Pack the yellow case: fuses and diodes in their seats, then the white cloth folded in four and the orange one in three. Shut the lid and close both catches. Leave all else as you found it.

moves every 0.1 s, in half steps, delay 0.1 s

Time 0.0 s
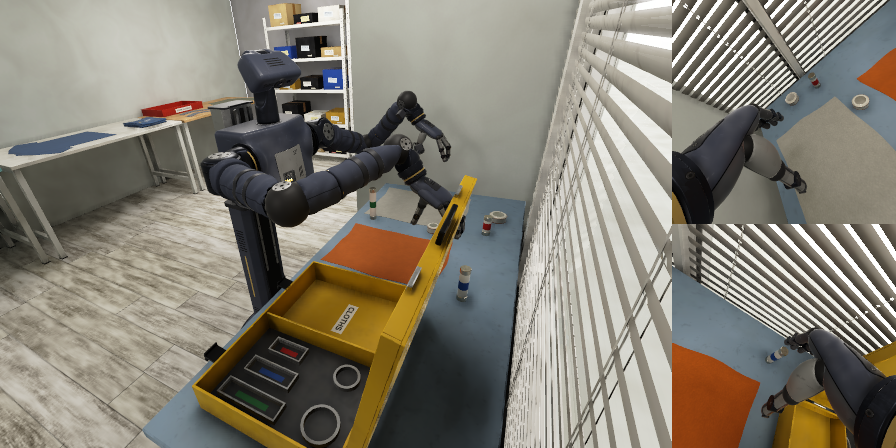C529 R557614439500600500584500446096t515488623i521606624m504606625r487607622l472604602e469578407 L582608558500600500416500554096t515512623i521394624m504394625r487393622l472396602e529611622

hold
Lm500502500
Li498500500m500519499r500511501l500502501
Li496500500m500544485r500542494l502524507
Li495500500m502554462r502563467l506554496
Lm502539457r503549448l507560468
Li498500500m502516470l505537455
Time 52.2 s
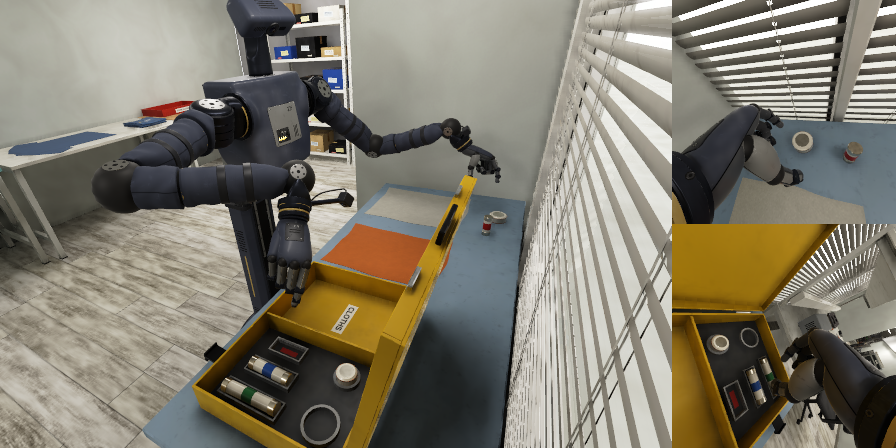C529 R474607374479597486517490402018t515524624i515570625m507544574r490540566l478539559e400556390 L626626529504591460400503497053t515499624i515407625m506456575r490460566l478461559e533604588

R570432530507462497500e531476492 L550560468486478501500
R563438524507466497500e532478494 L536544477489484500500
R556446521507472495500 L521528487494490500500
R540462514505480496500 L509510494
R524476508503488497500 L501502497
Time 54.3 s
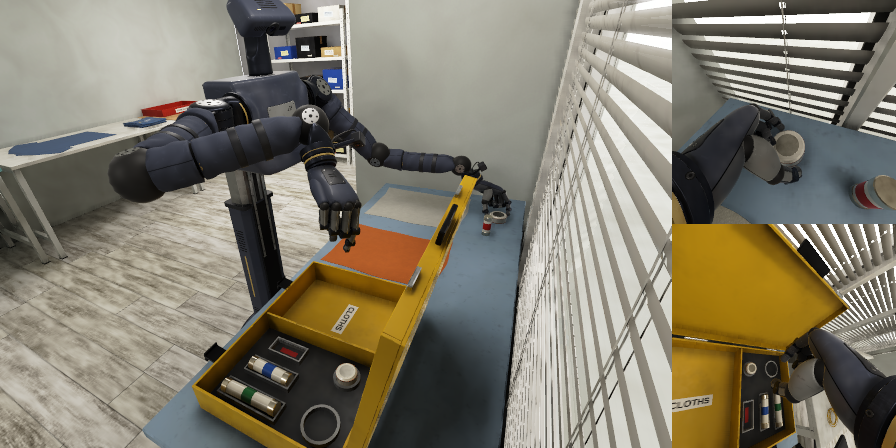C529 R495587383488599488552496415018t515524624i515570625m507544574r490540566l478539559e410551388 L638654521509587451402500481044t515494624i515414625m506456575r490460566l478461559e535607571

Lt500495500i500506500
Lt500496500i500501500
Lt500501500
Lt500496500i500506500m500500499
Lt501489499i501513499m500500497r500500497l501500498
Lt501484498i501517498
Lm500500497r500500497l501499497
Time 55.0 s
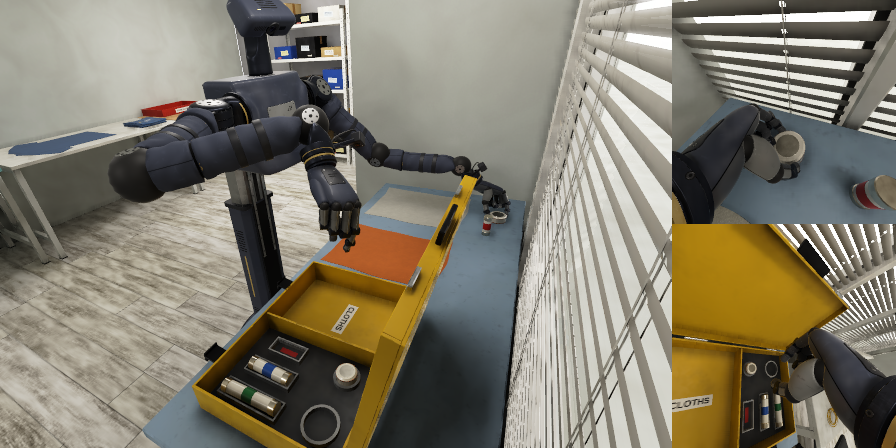C529 R495587383488599488552496415018t515524624i515570625m507544574r490540566l478539559e410551388 L638654521509587451402500480035t515488624i515420625m506456573r490460564l479461558e535607570

Lt500483498i501517498m500500497r500500497
Lm500500497r500500497l501500498
L498494501m500500497r500500497l500500498
L496486501t501483498m500500497r500500497l500500498
L489474504
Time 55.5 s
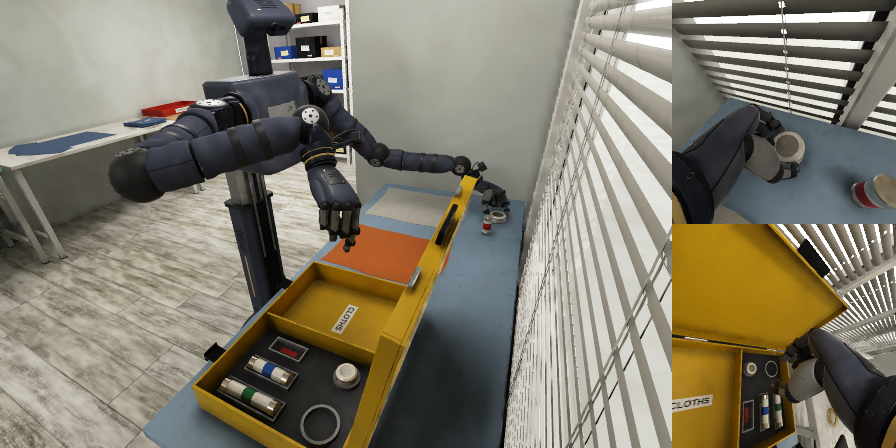C529 R495587383488599488552496415018t515524624i515570625m507544574r490540566l478539559e410551388 L637654521509587451402500481034t514487624i515421625m506456568r490460560l479460554e534607571

L475466508m500500497r500499498l500499498
L449466513
L430470519m500500497r500499498l500499498
L414478521500502500500
L406482524
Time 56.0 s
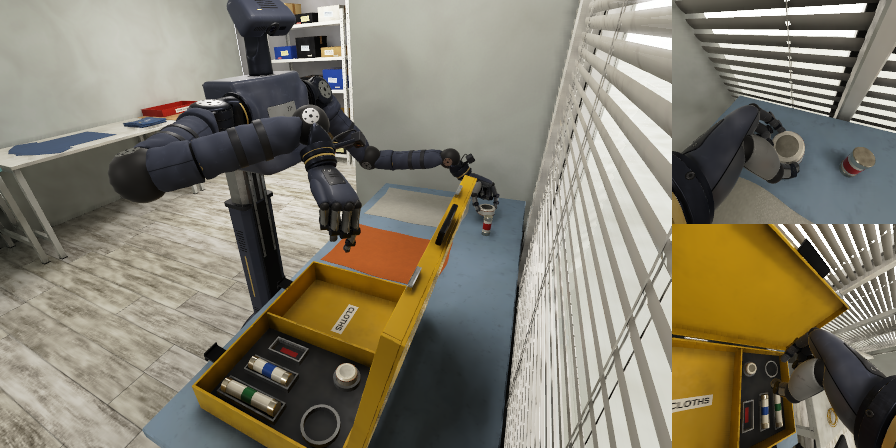C529 R495587383488599488552496415018t515524624i515570625m507544574r490540566l478539559e410551388 L626646524510587451402500480034t514487624i515421625m506456564r490459557l478459552e527612579

L402484524500504500500t502483498m500499499r499498499
L402484524
L402486524
L404486523498502501500e432506557
L412488522498504501500
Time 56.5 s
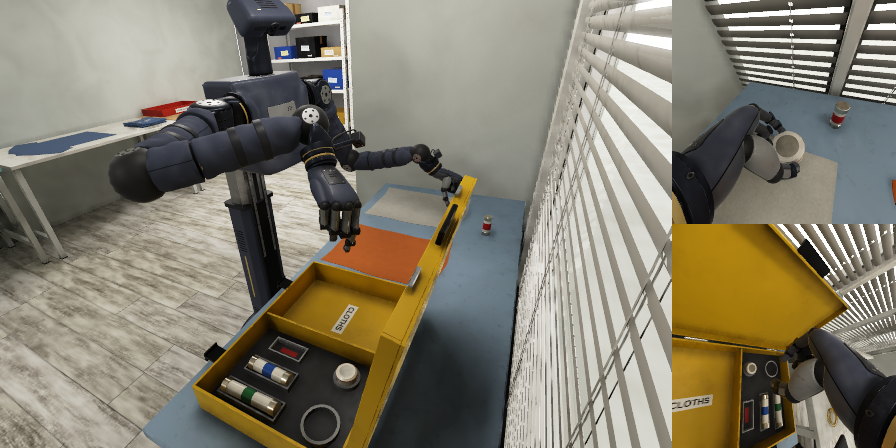C529 R495587383488599488552496415018t515524624i515570625m507544574r490540566l478539559e410551388 L600643530510587451402501482035t514487624i515421625m506455562r490457556l478459551e508618594

L426490519
L448492514
L466494507
hold
L496500501
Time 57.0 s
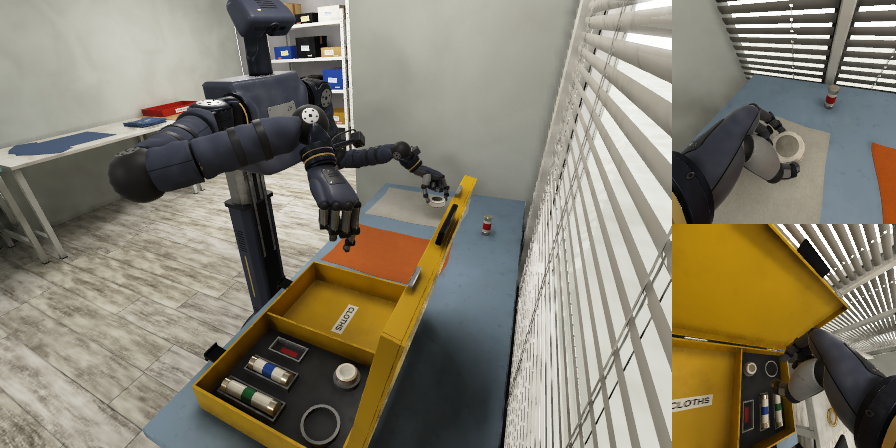C529 R495587383488599488552496415018t515524624i515570625m507544574r490540566l478539559e410551388 L585640534509586451401500483035t514488624i515421625m506455562r490457556l478459551e495619603

hold
hold
B500500499
B502500493
B507500481
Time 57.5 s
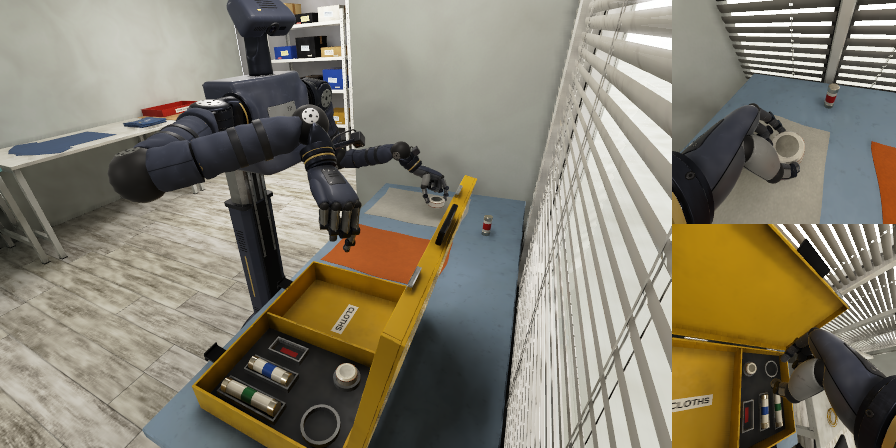C529 R495587383488599488552496414018t515524624i515570625m507544574r490540566l478539559e410551388 L585641533508586450401500484035t514488624i515421625m506455562r490457556l478459551e495618603

R499500498 L499498498 B512500466
B516499453
R498502494 L500500494 B520499442
B523499434
L499498496 B525498429
